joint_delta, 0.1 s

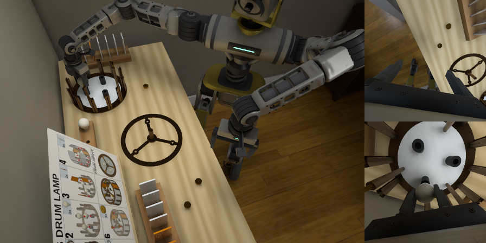R joints 95 104 -111 73 -86 73 -13, 222 -680 92, 1 -1 -100, 33 95 0, 43. L joints 133 8 -135 93 -42 61 -126, 441 49 247, 0 0 -100, 0 -100 0, 110. Torso joints 458. Base. Camera 886 0 969, -56 -15 -81, -31 95 4

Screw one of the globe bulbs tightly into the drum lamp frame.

R518497480490503502761490 L498498499500499498501500 T502 B500500500
